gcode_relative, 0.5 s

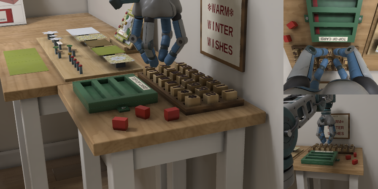R 594 -217 83, 0 0 -100, 75 66 0, 30, tips 0 -24 157, 24 0 157, 0 24 157, -24 0 157. Base. Camera 155 -1108 337, 38 86 -33, 91 -41 -4

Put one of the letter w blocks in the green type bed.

G91 G1 X2.7 Y1.2 Z-3.0 A0.0 B0.1 C-0.4 S29.6
